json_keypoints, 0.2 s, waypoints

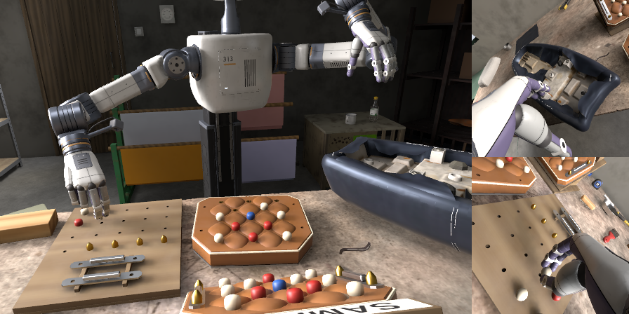R 510 -520 52, 0 0 -100, 99 17 0, 11, tips 15 33 125, 25 58 126, 6 60 125, -9 40 62, -21 39 56. L 541 188 311, 0 0 -100, -100 0 0, 96, tips 15 12 123, 21 -106 124, 4 -106 125, -13 -107 122, -28 -104 102. Base. Camera 1253 -477 436, -86 35 -36, 38 92 -2
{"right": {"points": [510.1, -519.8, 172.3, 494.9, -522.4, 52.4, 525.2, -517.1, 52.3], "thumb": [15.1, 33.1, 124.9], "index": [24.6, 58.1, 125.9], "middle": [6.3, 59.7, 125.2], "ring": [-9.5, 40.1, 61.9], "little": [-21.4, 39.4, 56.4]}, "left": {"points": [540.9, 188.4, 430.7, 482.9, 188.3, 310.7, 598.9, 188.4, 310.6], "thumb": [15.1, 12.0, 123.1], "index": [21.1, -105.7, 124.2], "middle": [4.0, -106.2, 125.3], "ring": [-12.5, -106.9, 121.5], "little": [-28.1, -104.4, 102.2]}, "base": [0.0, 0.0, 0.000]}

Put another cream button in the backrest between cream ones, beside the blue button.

{"right": {"points": [531.4, -464.1, 221.4, 521.4, -465.8, 101.4, 541.0, -462.3, 101.3], "thumb": [16.1, 40.9, 122.4], "index": [23.3, 53.3, 124.6], "middle": [6.2, 57.4, 123.9], "ring": [-10.4, 41.0, 59.1], "little": [-21.5, 40.7, 53.7]}, "left": {"points": [541.2, 188.7, 430.4, 483.1, 188.6, 310.5, 599.1, 188.7, 310.4]}, "base": [0.1, 0.3, 0.000]}
